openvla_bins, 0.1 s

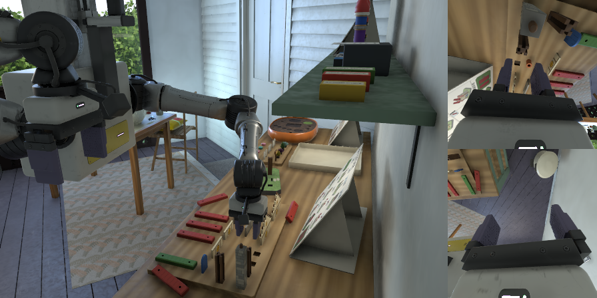R -225 18 524, 2 94 33, -27 33 -91, 94. L 67 226 966, 2 94 34, -94 -10 34, 36. Base. Camera 690, -2 -94 -34

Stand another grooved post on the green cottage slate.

128 128 128 128 128 128 255 127 134 127 128 128 128 98 128 128 128
